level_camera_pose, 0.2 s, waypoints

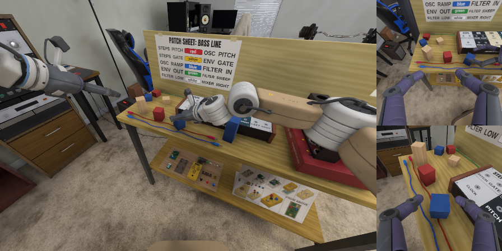R -37 342 460, -51 55 66, 79 0 61, 60, tips 0 -38 146, 0 38 147. L -253 189 366, 27 62 74, 94 0 -34, 60, tips 0 39 146, 0 -38 146. Base. Head 0 41. Camera 421, 0 66 75, 100 0 0
R491585365449555566579500561060t500500500i500500500 L437547342527562574594500466060t500500500i500500500 B500500500 E500500

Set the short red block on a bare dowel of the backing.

R490589365449555566579500561060i500500499 L437547341527562574594500466060
